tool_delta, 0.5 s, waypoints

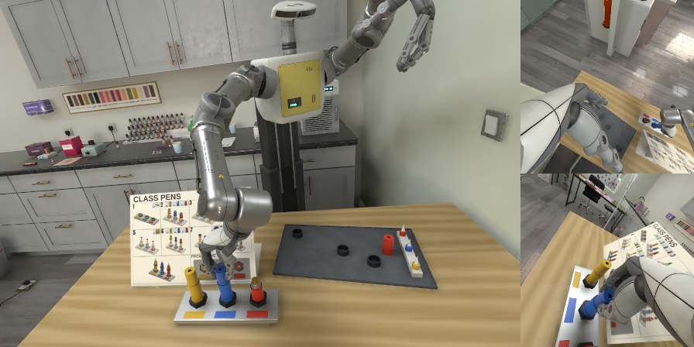R -157 480 499, 0 100 0, -88 0 47, 19, tips 16 32 134, 26 68 135, 7 68 135, -11 47 60. L 251 7 603, -67 73 13, -52 -59 62, 104, tips 9 10 133, 25 -112 135, 6 -113 135, -11 -113 131. Base. Camera 593, -5 40 91, 99 12 0

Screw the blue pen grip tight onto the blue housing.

R500500500500500503503t500498500i500501500m500501500r500499500 L500499500 B500500500
